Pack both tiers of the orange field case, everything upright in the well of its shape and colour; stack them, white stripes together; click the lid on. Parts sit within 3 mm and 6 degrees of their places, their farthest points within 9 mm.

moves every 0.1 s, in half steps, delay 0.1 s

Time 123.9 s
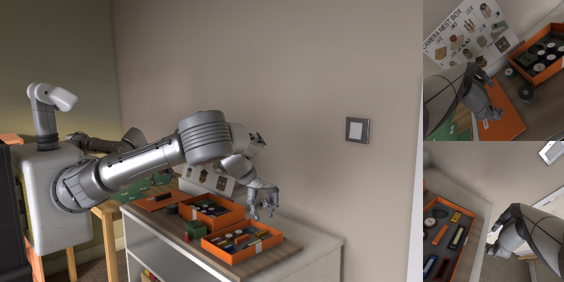C512 R538622523502600497591499542021t514525634i517576636m507547580r489543572e495540436 L443629638500600500417500445039t512487634i516411635m507453580r489456572e341589668

R513468455500514500500t501502500 L545558441
R513470455502516499500t500504499i500498499 L528558461
R515470454503516500500t501511498i501490498m500500498r500500498 L513548480
R515470454501516502500t500502500i499500500m500500501r500500501 L502532493
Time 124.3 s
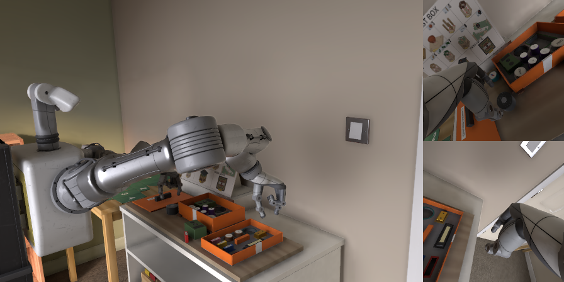C512 R542615513502600498595499531016t515527634i517572635m506547580r489543571e490541427 L452642627499600500417500445039t512487634i516411635m507453580r489456572e358602665

R515472454501518502500t500503500i500498500m501500500r500500501 L499518498
R515474454501518502500t499496501i499506501m500500502 L498508501
R513478458500514500500 L497504500
R510484467500510500500
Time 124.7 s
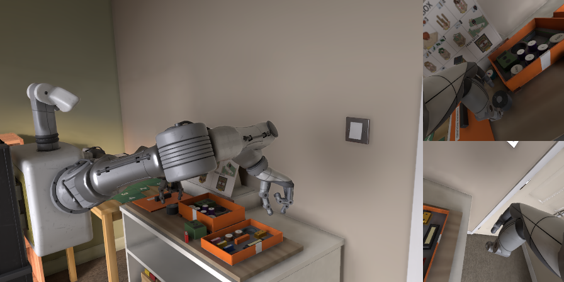C512 R546610503500600500598500519014t515529634i517572635m507547580r489543571e486543420 L453645627500600500417500445039t512487634i516411635m507453580r489456572e359606664

R505490481500508500500
R500494493
hold
hold
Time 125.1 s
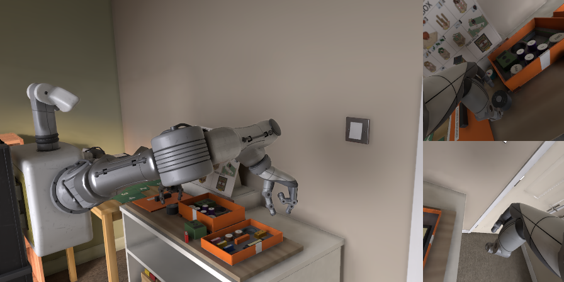C512 R547608499500600500599500514016t515528634i516574635m507547581r489544571e484544418 L453646627500600500417500445039t512487634i516411635m507453580r489456572e359606664

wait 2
L497498502
L495500504
R496496501 L495500504
hold
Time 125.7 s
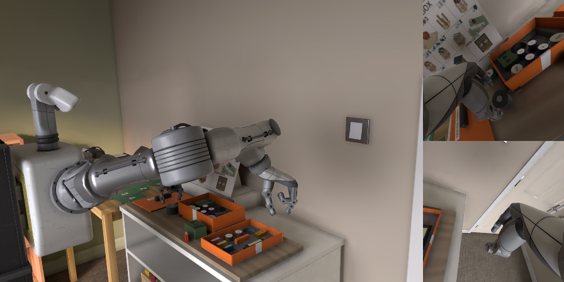C512 R547608499500600500599500514016t515528634i516574635m507547581r489544571e484544418 L452646627500600500417500445039t512487634i516411635m507453580r489456572e358606664

hold
hold
L500504500
L501510502
L501516502500500497500
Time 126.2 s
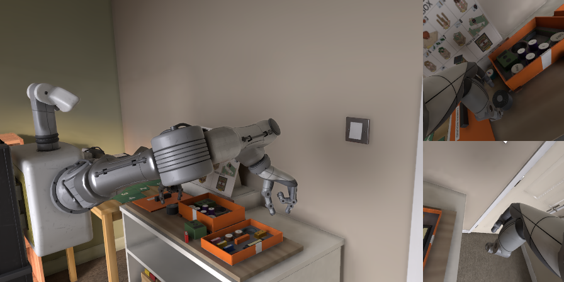C512 R547608499500600500599500514016t515528634i516574635m507547581r489544571e484544418 L452646627500600500417500445039t512487634i516411635m507453580r489456572e358606664

L498522501
L497524500
L497520500t501498500i500502500
L497512500t501494500i500505500
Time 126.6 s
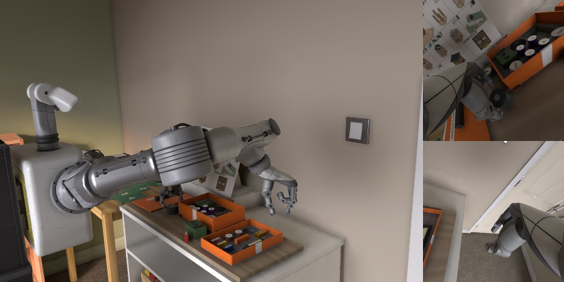C512 R547608499500600500599500514016t515528634i516574635m507547581r489544571e484544418 L453650628501600500417501445039t512487634i516411635m507453580r489456572e357610663

L497506500t501495500
Li500505500
Li500505500
Lt500503500i500501500
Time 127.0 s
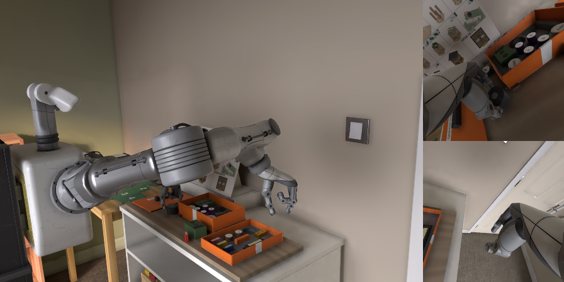C512 R547608499500600500599500514016t515528634i516574635m507547581r489544571e484544418 L453653628501600500417501445032t513483634i516416636m507453580r489456572e356611663

Lt500496500i501506499m500500499r500500499
Lt500488499i501512498m500500497r500500497
L497496500t501483498i502516497m500500496
L497484500t500485497r500500497e504484505
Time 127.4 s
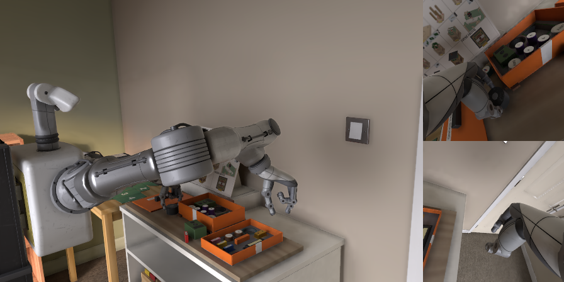C512 R547608499500600500599500514016t515528634i516574635m507547581r489544571e484544418 L453653628501600500417501445030t513482634i517419635m507453578r489456570e357611663

L497470500t501483497i501518497m500500497r500500497
L497448500t501483497m500500497r500500497
L502428499t501483498m500500497r500500497
L513416498500504500500t501483497m500500497r500499497
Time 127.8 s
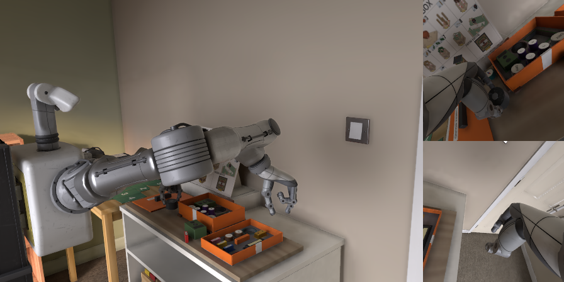C512 R547608500500600500599500514016t515528634i516574635m507547581r489544571e484544418 L453645627501600500417501445030t513482634i516419635m507453574r489456566e357607664

L528420494500512500500t501483497m500500497r500499497
L550444490500524500500t501482497m500500497r500499497
L571474484500534500500t501482497m500500497r500499497
L581490481500536500500t501482497m500499497
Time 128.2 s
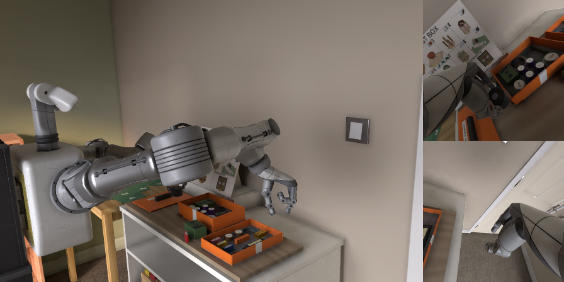C512 R547608499500600500599500514016t515528634i516574635m507547581r489544571e484544418 L459631626501600500412501453030t513482634i516420635m507453571r489455563e364598665

L581498481500538500500t501482497r500499499e556492488
L580504479499538498500t501482497m500499499r500499499
L580506479499538498500t500482497
L581510481500538497500t500482497
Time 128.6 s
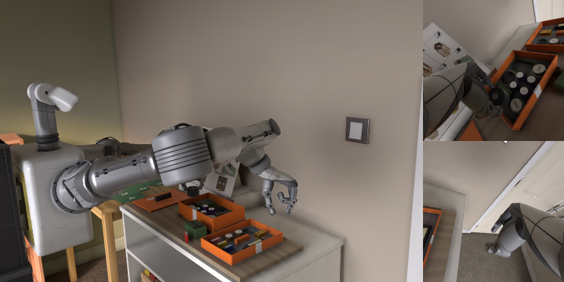C512 R547608499500600500599500514016t515528634i516574635m507547581r489544571e484544418 L480631621499600500402499483030t513482634i516420635m507452568r489454560e377596662

L582514483500538497500t500482497
L581522481499536498500t500482497
L577528482500534497500t500482497
L552540488499524496500t500482497
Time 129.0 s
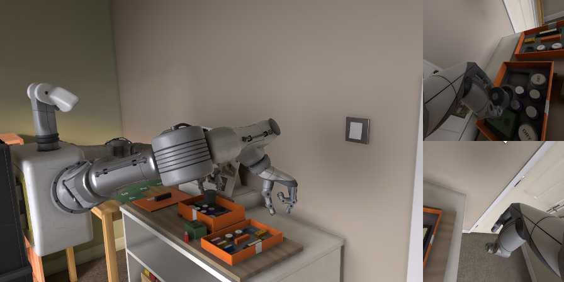C512 R547608499500600500599500514016t515528634i516574635m507547581r489544571e484544418 L498635617499600500401499511030t513482634i516420635m507452568r489454560e390596657

L524548495500514497500t500482497
L504542499t500482497
L500524500t500482497
L497512500t500482497
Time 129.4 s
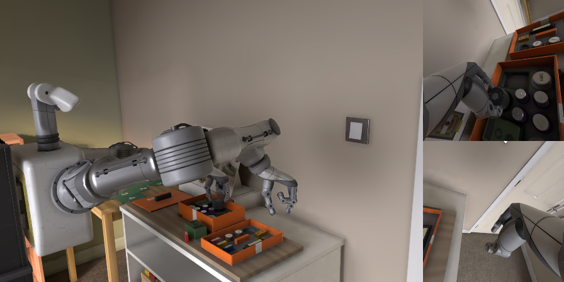C512 R547608500500600500599500514016t515528634i516574635m507547581r489544571e484544418 L503644616500600500402500520030t513482634i516420635m507452568r489454560e396600653

L497506500t500482497
L497500500499500498500t500482497i503517496
Lt500482497
Lt499482497
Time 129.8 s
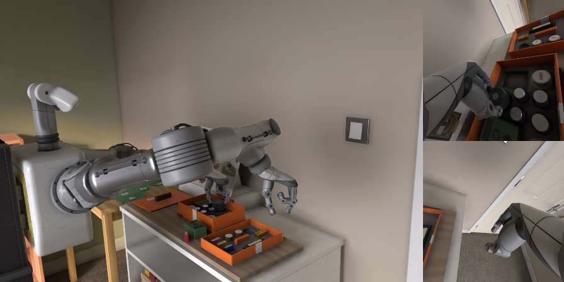C512 R547608499500600500599500514016t515528634i516574635m507547581r489544571e484544418 L503645615500600500402500520030t513482634i516420635m507452568r489454560e396601652

Lt499482497
L498498501t499482497i501517497
L498500501t499482497
L498500501498500501500t499482497
L498504501t499482497
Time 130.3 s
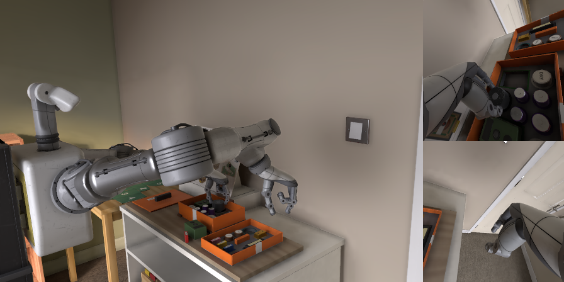C512 R547608499500600500599500514016t515528634i516574635m507547581r489544571e484544418 L504645616500600499402501520030t513482634i516420635m507452568r489454560e396601652

L497506500t499482497
L497508500t499482497
L497506500t499482497
L497504500t499482497
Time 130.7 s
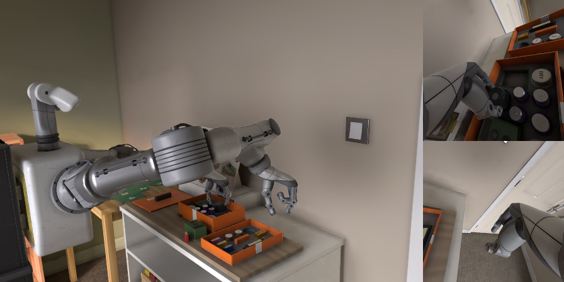C512 R547608499500600500599500514016t515528634i516574635m507547581r489544571e484544418 L504647616500600499402500520030t513482634i516420635m507452568r489454560e396602652

Lt499482497
L497498502t499482497
Lt499482497
L497498500t499482497
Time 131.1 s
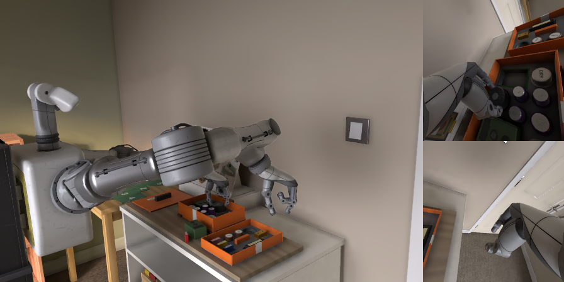C512 R547608499500600500599500514016t515528634i516574635m507547581r489544571e484544418 L504648616500600499402500520030t513482634i516420635m507452568r489454560e396603652

L497504500t499482497
L497512500500500497500t499487498i501513498
L497514500502500496500t500496500i501504500
L497512500t500501500i500499500
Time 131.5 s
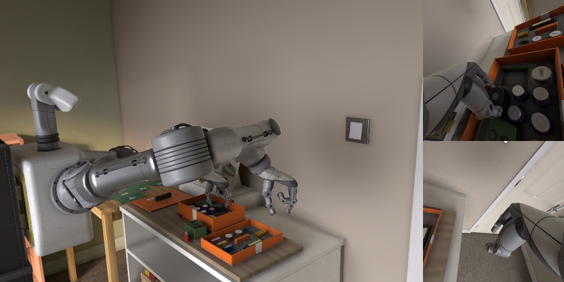C512 R547608499500600500599500514016t515528634i516574635m507547581r489544571e484544418 L504650616501600499402501520031t513482634i516419636m507452568r489454560e395604652

hold
Lt500501500
L496498501i500499500
Lt499503500i500497500
L494496502t499504500i500493500m500501504r500501503
